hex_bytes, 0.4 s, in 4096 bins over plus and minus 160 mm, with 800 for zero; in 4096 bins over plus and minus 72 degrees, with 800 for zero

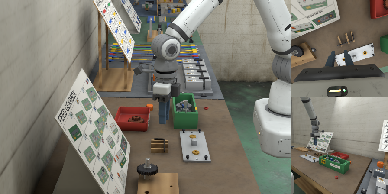R 64 549 1400, 0 100 1, 29 -1 96, 28. Base. Camera 672, 0 33 95, 100 -1 0

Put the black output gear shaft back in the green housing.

7DD3348458047FA746BDD800800800
